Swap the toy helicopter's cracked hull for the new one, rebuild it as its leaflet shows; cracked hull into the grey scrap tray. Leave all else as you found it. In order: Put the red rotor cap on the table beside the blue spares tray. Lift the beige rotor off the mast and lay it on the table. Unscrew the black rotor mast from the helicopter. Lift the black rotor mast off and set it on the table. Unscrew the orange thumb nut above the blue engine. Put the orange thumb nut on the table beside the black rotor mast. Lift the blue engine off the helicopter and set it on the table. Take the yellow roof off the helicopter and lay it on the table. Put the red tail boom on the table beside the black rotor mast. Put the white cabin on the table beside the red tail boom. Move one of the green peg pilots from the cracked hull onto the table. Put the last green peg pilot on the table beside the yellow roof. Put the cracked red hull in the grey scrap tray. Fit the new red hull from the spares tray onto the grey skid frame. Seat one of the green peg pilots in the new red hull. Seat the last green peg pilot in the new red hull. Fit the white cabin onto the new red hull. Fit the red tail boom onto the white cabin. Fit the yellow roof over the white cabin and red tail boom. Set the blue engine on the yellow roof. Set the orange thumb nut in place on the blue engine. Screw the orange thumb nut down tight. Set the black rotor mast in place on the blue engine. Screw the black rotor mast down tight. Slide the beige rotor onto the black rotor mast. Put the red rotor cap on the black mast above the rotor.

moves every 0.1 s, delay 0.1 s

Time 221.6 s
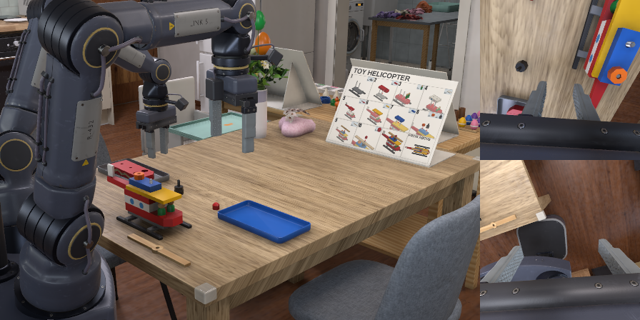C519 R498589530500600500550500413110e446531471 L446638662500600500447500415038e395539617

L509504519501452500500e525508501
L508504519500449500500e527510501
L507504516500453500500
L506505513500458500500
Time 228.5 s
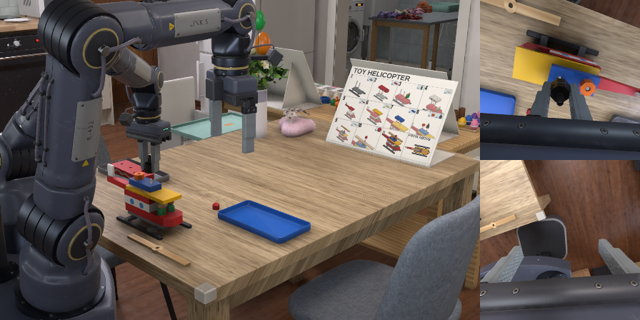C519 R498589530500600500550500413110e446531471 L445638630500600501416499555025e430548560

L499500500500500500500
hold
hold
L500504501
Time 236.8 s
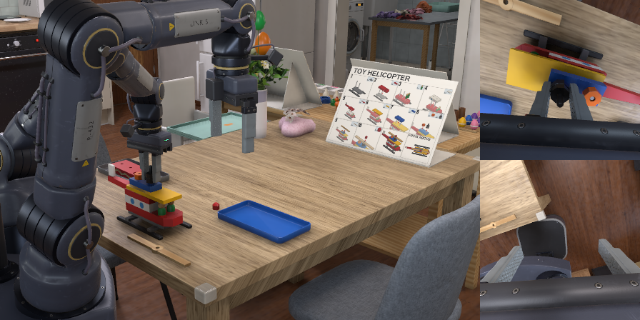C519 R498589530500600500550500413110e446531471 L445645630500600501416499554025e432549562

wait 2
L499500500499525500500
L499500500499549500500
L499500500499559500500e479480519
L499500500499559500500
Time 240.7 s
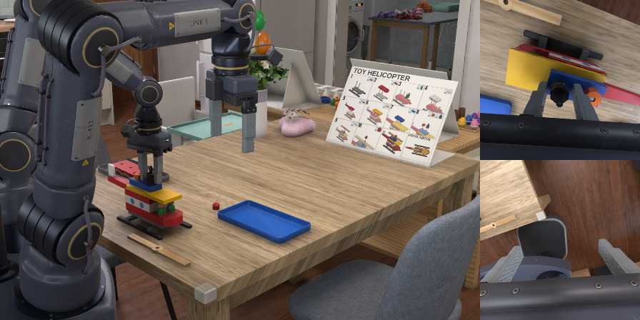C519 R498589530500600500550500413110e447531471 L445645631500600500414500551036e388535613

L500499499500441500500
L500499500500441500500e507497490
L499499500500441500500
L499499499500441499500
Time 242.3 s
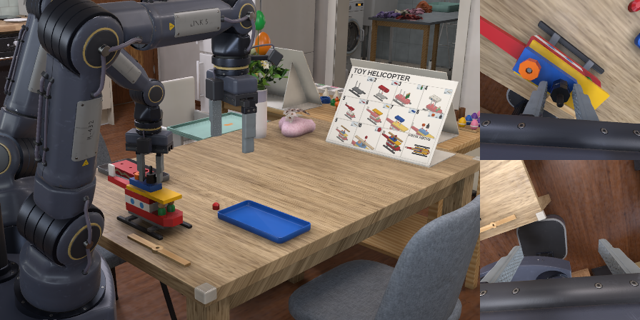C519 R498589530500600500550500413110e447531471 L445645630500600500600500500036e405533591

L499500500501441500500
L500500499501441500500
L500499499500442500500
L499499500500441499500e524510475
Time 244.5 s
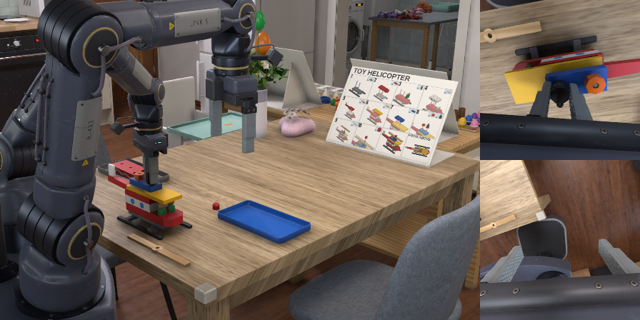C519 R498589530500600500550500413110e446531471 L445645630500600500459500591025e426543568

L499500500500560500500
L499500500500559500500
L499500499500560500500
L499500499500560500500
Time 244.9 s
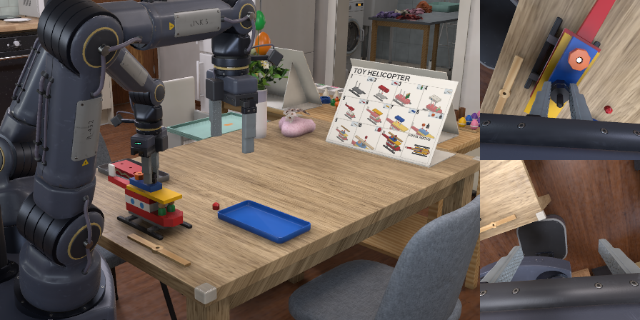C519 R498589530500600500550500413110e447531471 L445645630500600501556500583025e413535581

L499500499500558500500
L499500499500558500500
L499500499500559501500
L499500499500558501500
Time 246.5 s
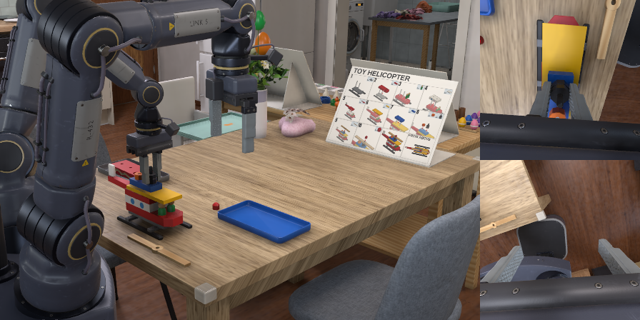C519 R498589530500600500550500413110e447531471 L445646630500600500415500447025e391534609

L499500500500559500500
L499500500500559500500
L499500500500556500511
L499500500501537500500
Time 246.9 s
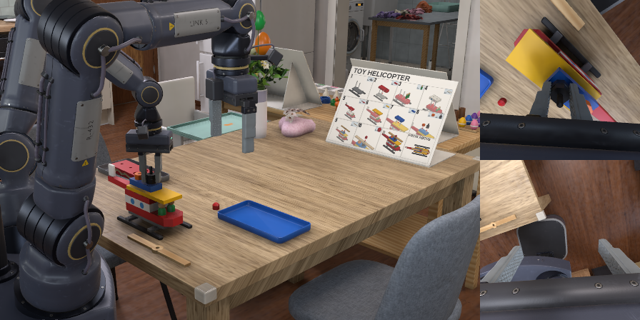C519 R498589530500600500550500413110e447531471 L445646630500600500402500522025e389535612

L499500500501516500500
L499500500500505500500
hold
hold
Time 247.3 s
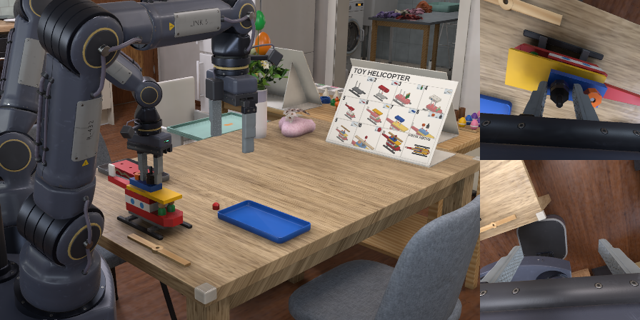C519 R498589530500600500550500413110e447531471 L445646630500600500416500554036e388536613

hold
hold
L499499500500475500500e505498494
L499499500500450500500
L500499499501441500500
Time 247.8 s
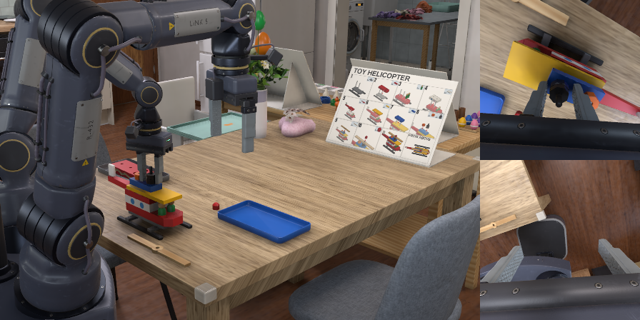C519 R498589530500600500550500413110e447531471 L445646631500600500405500531036e389535612

L500500499500442500500
L499500499500441500500
L499499500500441500500
L499499500500441500500
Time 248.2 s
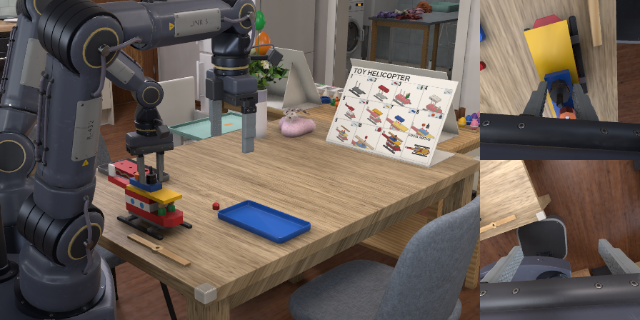C519 R498589530500600500550500413110e447531471 L445646630500600500415500447036e391534609

L500499500501440500500
L500499499501440500500e510497487
L499500499500440500500
L499500499500441499500
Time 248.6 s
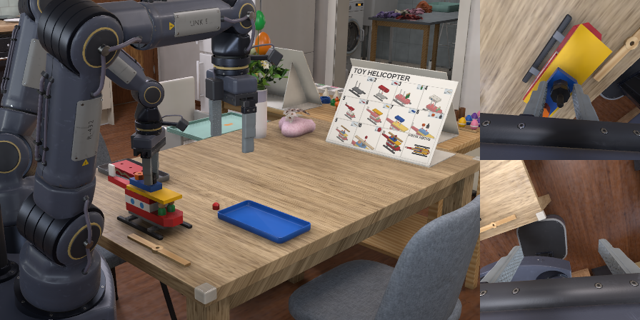C519 R498589530500600500550500413110e447531471 L445646630500600500501500400036e396533603

L499499500500441499500
L499499499500441500500e512499484
L499499499500441500500
L500500499500442500500
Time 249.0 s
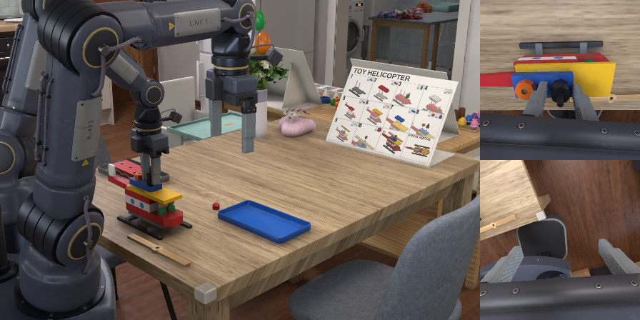C519 R498589530500600500550500413110e447531471 L445646630500600500577500437036e400532597

L499500500500440500500
L499500500500440500500
L499499500500440500500
L499499500500441500500e520504476
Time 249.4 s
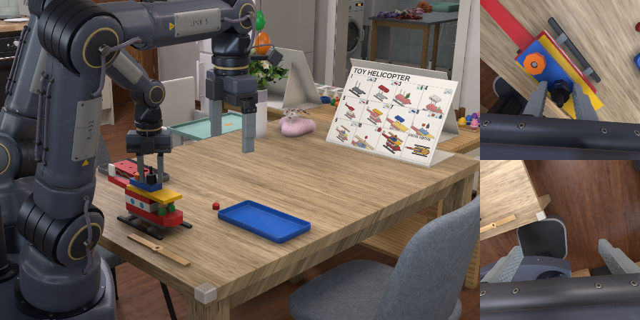C519 R498589530500600500550500413110e447531471 L445646630500600500598500521036e406533589

L499499499501440500500
L500500499501440500500
L500500500500441499500
L499499500500441499500
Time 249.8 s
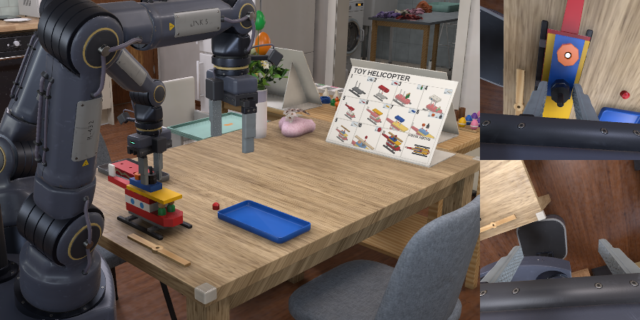C519 R498589530500600500550500413110e447531471 L445646630500600500554500584036e414535581

L499499500500442500500
L499500499500440500500
L499500499500441500500
L499500500500441500500
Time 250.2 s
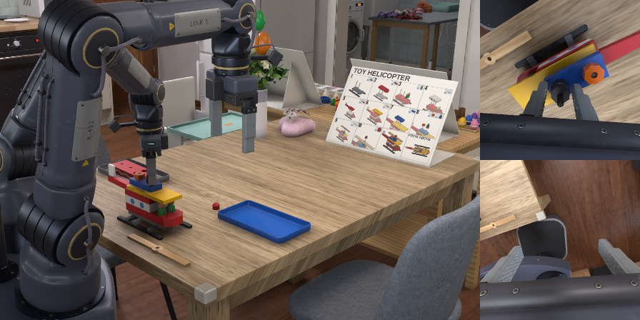C519 R498589530500600500550500413110e447531471 L445646630500600500458500591036e426543568

L499500500500445500479
L499499500500464500500
L499499500500485500500
hold
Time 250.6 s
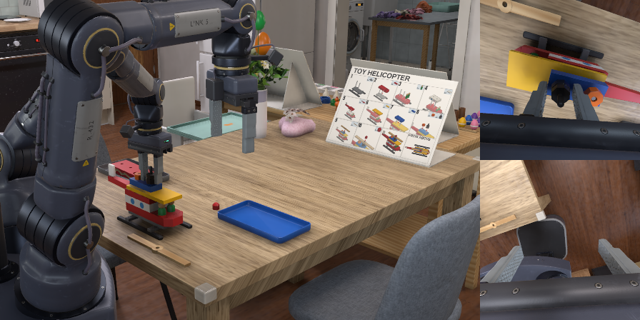C519 R498589530500600500550500413110e446531471 L445645630500600500416500554029e432549563

hold
hold
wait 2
L499500499500523500500
L499500499500545500500
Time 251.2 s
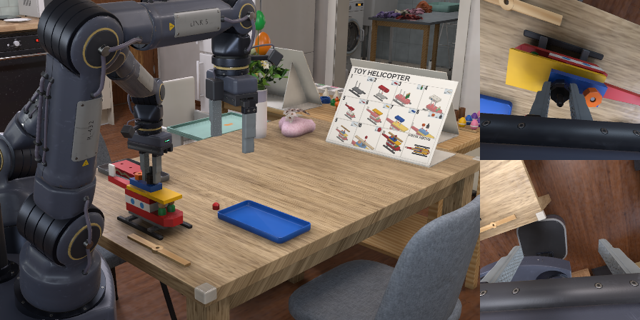C519 R498589530500600500550500413110e446531471 L445645630500600500418500558025e431547564

L499500500500554500500
L499500500500555500500
L499500500500555500500
L499500500500555500500
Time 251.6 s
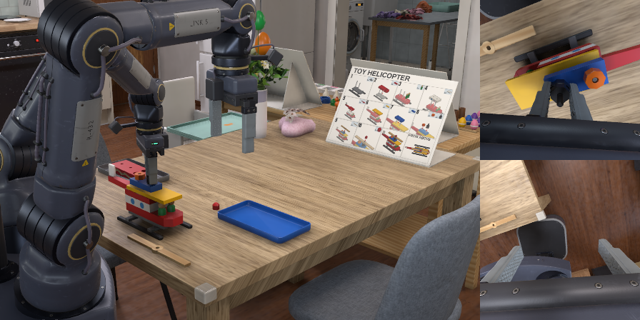C519 R498589530500600500550500413110e447531471 L445646630500600501485499599025e421539572

L499500500500554500500
L499500500500555500500
L499500500500554500500
L499500500500554500500
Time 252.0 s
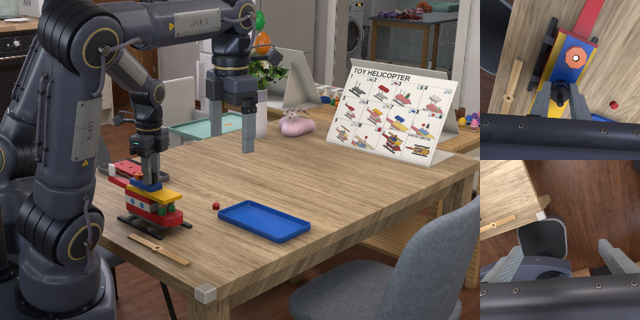C519 R498589530500600500550500413110e447531471 L445646630500600501562499578025e412534582

L499500500500554500500e485495520
L499500500500554501500
L499500500500555501500
L499500500500554501500
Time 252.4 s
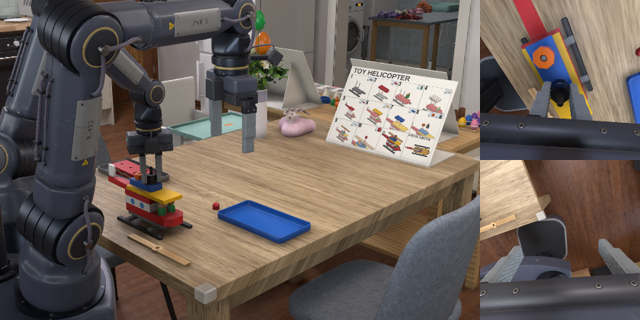C519 R498589530500600500550500413110e447531471 L445646630500600501598500518025e406533589

L499501500500554501500
L499501500500555501500
L499501500500555501500
L499501500500555501500
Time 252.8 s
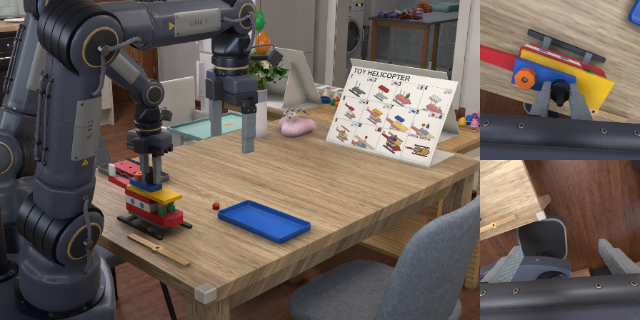C519 R498589530500600500550500413110e447531471 L445646630500600500581500441025e400532597

L499501500500554501500
L499501500500554501500
L499501500500554501500e495502508
L499501500500553500500
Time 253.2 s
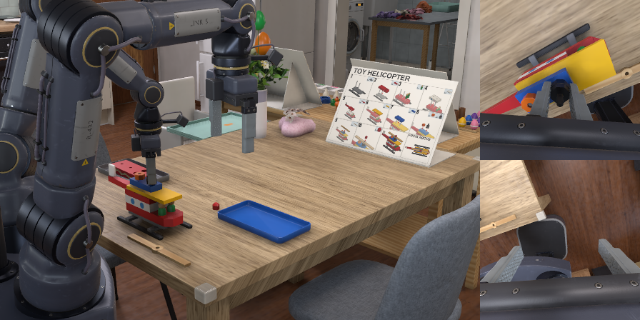C519 R498589530500600500550500413110e447531471 L445646630500600500501500400025e395533604

L499501500500554500500
L499501500500555501500
L499501500500556500500
L499502500500556500500
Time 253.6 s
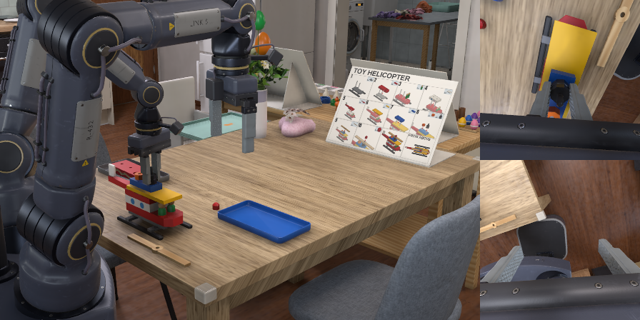C519 R498589530500600500550500413110e447531471 L445646630500600500435500424025e392534607

L499502500500558500500
L499503500500555500500
L499503500501541500500
L499503500501525500500
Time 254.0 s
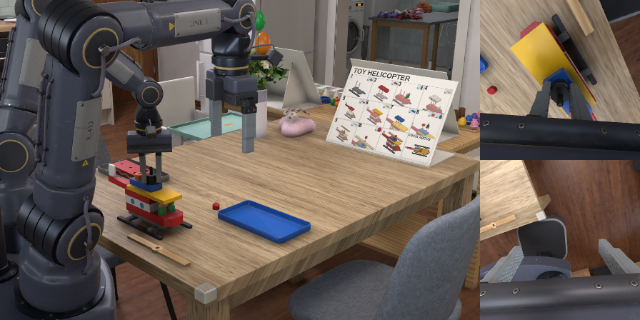C519 R498589530500600500550500413110e447531471 L445646630500600500400500499025e390535611

L499503500500518500500
L499502500500516500500
L499503500500517500500
L499503500500517500500e503500500
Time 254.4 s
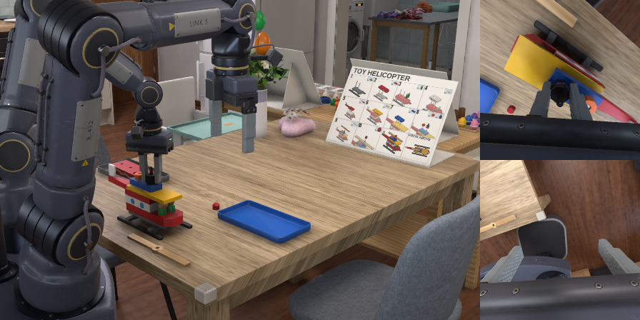C519 R498589530500600500550500413110e447531471 L445646630500600500406500534025e389536613

L499503500500516500500
L499503500500516500500
L499503500500517500500
L499503500500517500500
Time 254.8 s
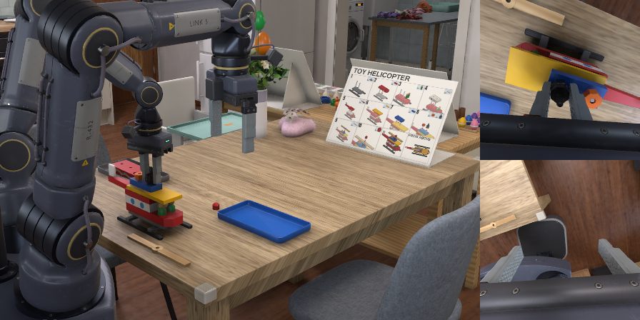C519 R498589530500600500550500413110e447531471 L445646630500600500418500557025e389536613

L499503500500517500500
L499502500500516500500
L499502500500512500500
L499503500500508500500
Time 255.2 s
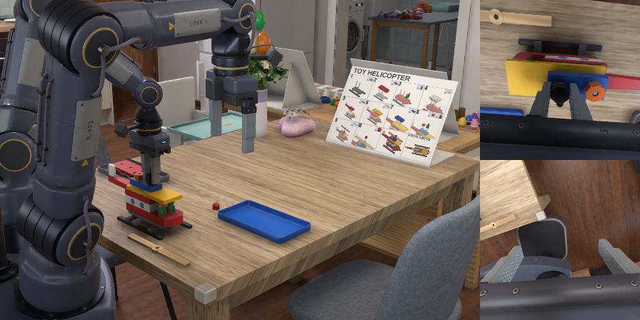C519 R498589530500600500550500413110e447531471 L445646630500600500434500575025e388536614

L499499500500499500500
L499499500500496500500
hold
hold
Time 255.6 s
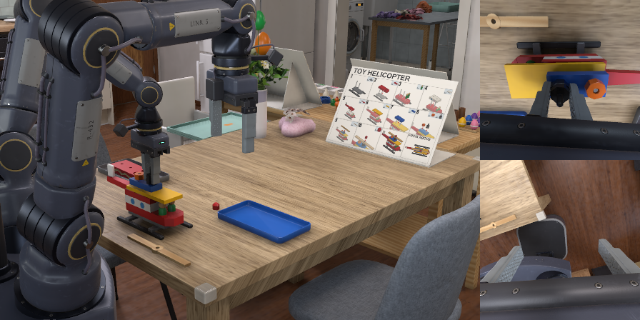C519 R498589530500600500550500413110e447531471 L445646631500600500435500576025e388536614

hold
L499499499500499500513
hold
hold
hold
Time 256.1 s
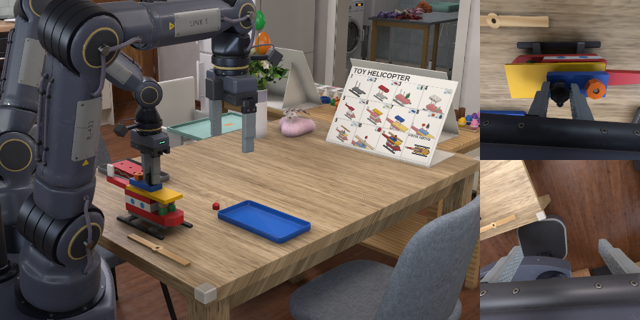C519 R498589530500600500550500413110e446531471 L445646630500600500434500575038e388536614

L499499499
L499493499
L499485499
L500475500
